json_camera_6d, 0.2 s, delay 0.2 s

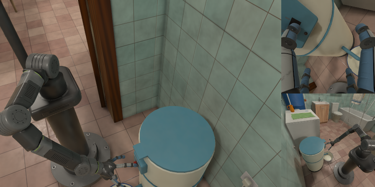R -85 419 1140, 76 33 56, -63 59 51, 150, tips 0 -86 147, 86 0 147, 0 86 147, -86 0 147. Camera 1691, 0 -67 -74
{"arm": {"position": [-0.085, 0.419, 1.140], "rotation": [0.158, 0.740, -0.653, -0.627, 0.586, 0.513], "gripper": 0.150, "thumb": [0.000, -0.086, 0.147], "index": [0.086, 0.000, 0.147], "middle": [0.000, 0.086, 0.147], "ring": [-0.086, 0.000, 0.147]}}

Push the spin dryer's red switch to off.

{"arm": {"position": [-0.087, 0.413, 1.146], "rotation": [0.184, 0.725, -0.663, -0.617, 0.611, 0.496], "gripper": 0.150, "thumb": [0.000, -0.086, 0.147], "index": [0.086, 0.000, 0.147], "middle": [0.000, 0.086, 0.147], "ring": [-0.086, 0.000, 0.147]}}
